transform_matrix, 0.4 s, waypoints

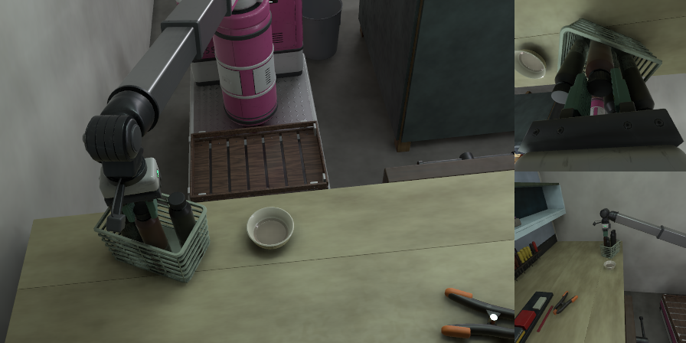R 1081 -189 204, 1 1 -100, 7 -100 -1, 30. Camera 1716 48 1015, -65 -2 -76, 6 99 -8
matrix: 0.998 0.067 0.010 1.081 0.067 -0.998 0.008 -0.189 0.010 -0.008 -1.000 0.204; gripper: 0.030

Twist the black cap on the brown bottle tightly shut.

matrix: 0.998 0.059 0.013 1.071 0.059 -0.998 0.002 -0.187 0.013 -0.001 -1.000 0.202; gripper: 0.001
